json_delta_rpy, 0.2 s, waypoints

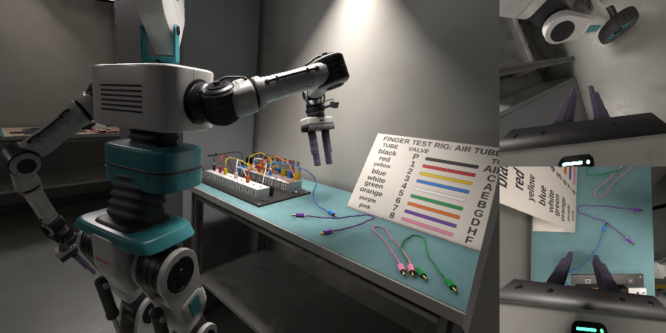R 501 -382 1002, -10 -29 -95, -90 44 -4, 50. L 63 372 513, 49 -19 -85, -77 36 -52, 30. Base. Camera -566 -694 1207, 84 49 -21, 52 -86 5

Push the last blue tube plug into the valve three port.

{"right": {"position": {"x": -29.5, "y": -23.1, "z": -9.2}, "rotation": {"roll": -1.1, "pitch": 8.6, "yaw": 2.2}}, "left": {"position": {"x": 0.1, "y": -0.1, "z": -0.1}}, "base": {"forward": 0.1, "left": 0.1, "turn_left": 0.0}}
